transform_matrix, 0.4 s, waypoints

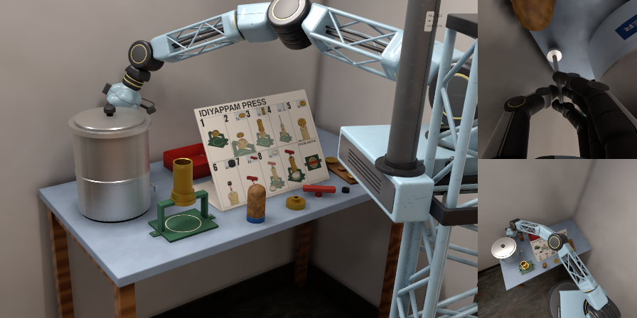R 726 765 152, 0 49 -87, -100 -1 -1, 5, tips 0 -10 174, 30 0 173, 0 19 179, -30 0 173. Camera -955 686 768, 90 -18 -38, -19 -98 3
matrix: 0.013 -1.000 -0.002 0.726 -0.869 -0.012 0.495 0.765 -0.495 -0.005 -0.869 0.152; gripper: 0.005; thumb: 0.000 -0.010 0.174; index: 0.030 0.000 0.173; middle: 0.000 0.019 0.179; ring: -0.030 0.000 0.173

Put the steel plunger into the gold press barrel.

matrix: -0.096 -0.993 0.062 0.735 -0.863 0.114 0.492 0.718 -0.495 -0.007 -0.869 0.222; gripper: 0.000; thumb: 0.000 0.004 0.167; middle: 0.000 -0.002 0.171
